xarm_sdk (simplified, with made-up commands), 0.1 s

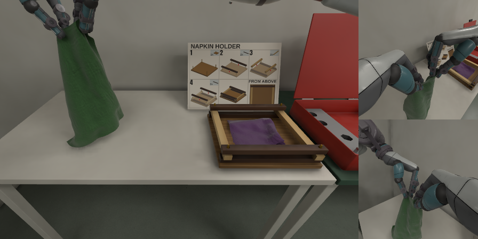R 749 234 381, -3 50 -86, 83 49 26, 0, tips 20 51 154, 30 68 156, 6 63 156. L 764 301 364, -17 -46 -87, -93 36 -1, 0, tips 21 -46 154, 31 -61 154, 6 -62 155. Base. Head 0 35. Camera 269 0 431, 81 0 -58, 0 -100 0
right.set_servo_cartesian([749.3, 234.0, 381.4, 163.3, -25.6, 127.8])
right.set_gripper_position(0)
right.move_thumb(19.9, 51.0, 154.3)
right.move_index(30.4, 67.6, 155.9)
right.move_middle(5.7, 63.4, 155.6)
left.set_servo_cartesian([764.5, 301.0, 363.6, -179.5, -29.7, -111.4])
left.set_gripper_position(0)
left.move_thumb(21.0, -45.8, 154.0)
left.move_index(30.6, -61.2, 154.5)
left.move_middle(6.3, -62.3, 154.7)
base.move(0.0, 0.0, 0.0)
head.move(0.0, 35.5)

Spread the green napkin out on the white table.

right.set_servo_cartesian([748.6, 218.8, 416.8, 163.9, -21.4, 136.5])
right.set_gripper_position(1)
right.move_thumb(23.3, 72.3, 146.9)
right.move_index(29.2, 53.4, 150.6)
right.move_middle(6.4, 55.9, 152.0)
left.set_servo_cartesian([758.9, 284.8, 385.4, -179.8, -34.6, -111.2])
left.move_thumb(22.9, -65.6, 147.5)
left.move_index(29.1, -48.7, 150.1)
left.move_middle(6.5, -57.6, 152.1)
base.move(0.1, 0.0, 0.0)
